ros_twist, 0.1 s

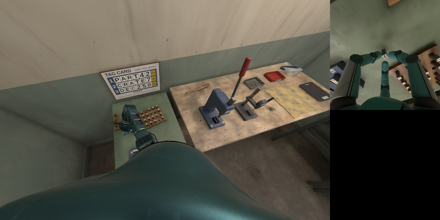R 394 315 51, 8 4 -100, 87 -50 5, 20, tips 0 -18 152, 16 9 152, -16 9 152. Base. Camera 99 9 858, 53 7 -84, 12 -99 0

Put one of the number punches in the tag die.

twist: {linear: {x: 0.000, y: -0.002, z: -0.030}, angular: {x: 0.00, y: 0.00, z: 0.00}}
gripper: {position: 0.019}
thumb: {thumb_x: 0.000, thumb_y: 0.010, thumb_z: 0.000}
index: {index_x: 0.000, index_y: 0.000, index_z: 0.000}
middle: {middle_x: 0.000, middle_y: 0.000, middle_z: 0.000}
cmd_vel: {linear: {x: 0.000, y: 0.000}, angular: {z: 0.00}}
